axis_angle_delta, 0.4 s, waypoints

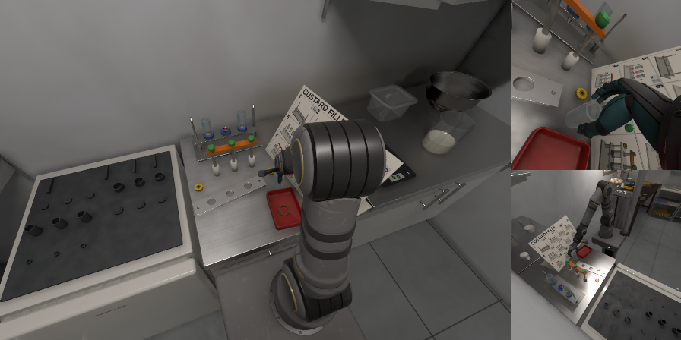R 434 -105 70, 0 0 -100, 94 -34 0, 52, tips 12 7 105, 20 71 105, 5 72 105. Base. Head -19 52. Camera 11 133 690, 59 -21 -78, -33 -94 0

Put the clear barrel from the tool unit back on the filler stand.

position: 0.0 0.0 -0.3; rotation: 0.13 -0.99 0.11 0.1; gripper: 4.4; thumb: 0.0 0.4 0.0; index: 0.0 -0.6 0.0; middle: 0.0 -0.5 0.0
base: 0.0 0.0 0.0
